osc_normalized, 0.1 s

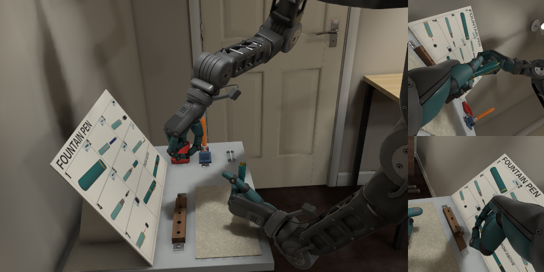R 355 -83 144, 1 -1 -100, 82 57 0, 2, tips 17 34 106, 18 57 108, 7 45 63, -10 42 56. L 229 -63 100, 10 -95 31, -98 -14 -11, 0, tips 65 -96 79, 23 -46 56, 5 -44 52, -12 -42 47. Base. Camera 309 643 559, 0 -90 -44, -100 3 -6

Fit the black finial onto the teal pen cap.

[-0.050, 0.027, 0.078, -0.003, 0.003, 0.266, 1.00, 0.000, 0.000, 0.000, 0.000, 0.000, 0.000, 0.000, 0.000, 0.000, 0.000, 0.000, 0.000, 0.000, 0.000, 0.000, 0.000, 0.000, 0.000, 1.00, 0.000, 0.000, 0.000, 0.000, 0.000, 0.000, 0.000, 0.000, 0.000, 0.000, 0.000, 0.000, 0.000, 0.000, 0.000]
